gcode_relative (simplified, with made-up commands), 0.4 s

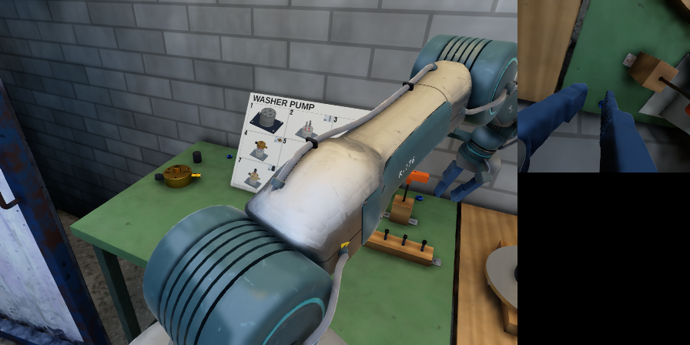R 749 -221 80, 14 28 -95, -12 96 27, 25. Base. Camera -131 -104 601, 77 37 -52, 43 -90 -2

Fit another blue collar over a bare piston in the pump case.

G91 G1 X18.8 Y8.0 Z-6.4 A0.7 B-4.4 C-2.2 S25.3
